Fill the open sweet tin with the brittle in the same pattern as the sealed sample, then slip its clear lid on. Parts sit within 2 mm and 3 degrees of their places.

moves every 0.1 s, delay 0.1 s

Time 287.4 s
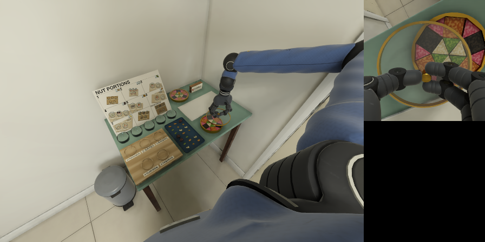C548 R557670415501600501401501488001t500486658i515510660m485508660e644550361

R482506487
R490506492
R496502496
R499500498
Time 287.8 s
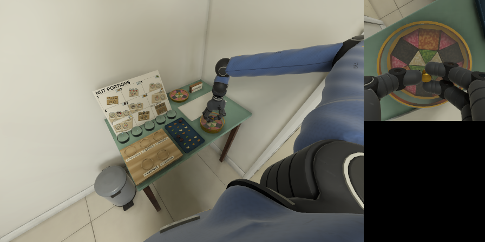C548 R549674409500600500401500488001t500486658i515510660m485508660e640551365

hold
hold
hold
R500500499501500503500
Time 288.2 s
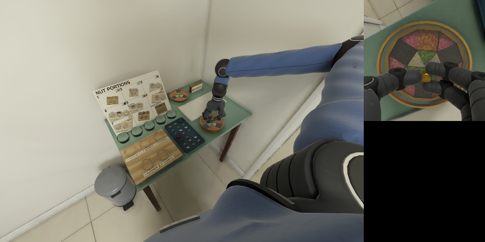C548 R548675409500600500401500488001t500486658i515510660m485508660e640551365

R500502499502500505500
R501503499501500504500
R500502499
R499503499500500501500
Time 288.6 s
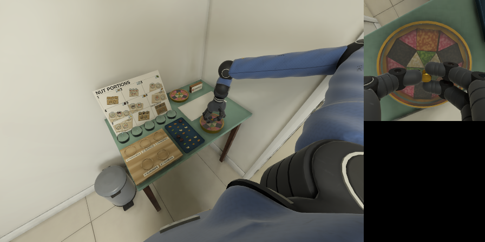C548 R548676409495600501401495488001t500486658i515510660m485508660e643552363

R499503499
R500503499
R500503498
R500502498
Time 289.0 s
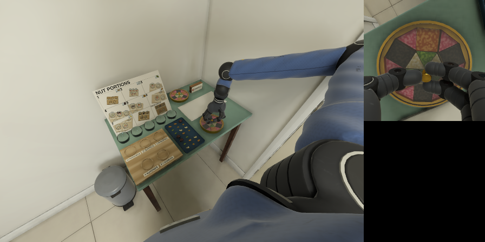C548 R549678409494600501401495488001t500486658i515510660m485508660e643552362

R499501499
hold
R500498499
hold
hold
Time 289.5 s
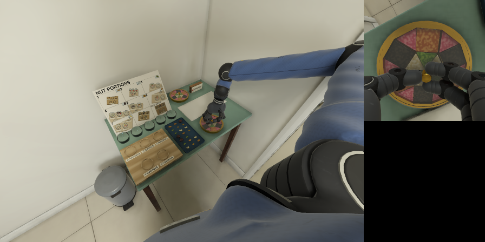C548 R549679409494600501401495488001t500486658i515510660m485508660e643553362

hold
R499498499
hold
Ri500495498m500497498
R499499498t500502499i500499499m500500499
Rt500496500i500506500m500508500
Rt500490501i500511500m500511500
Rt500489502i500511500m500512501
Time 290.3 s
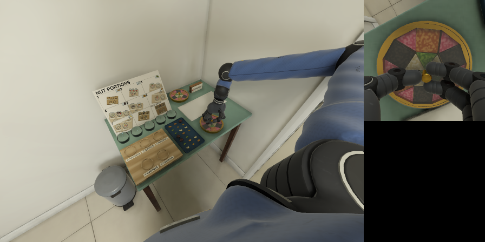C548 R548679409494600501401495488006t500484658i515513660m485511659e643553363

R500499499t500493500i500510500m500511501
Ri500505500m500506500
R500495499m500503500
R499491499
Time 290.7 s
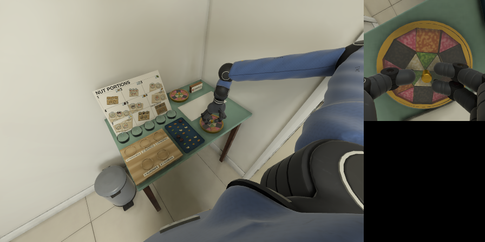C548 R548679409494600501401495488026t500475658i515523660m485523660e643553362

R499486499
R499483498
R500473498500500499500
R500463498
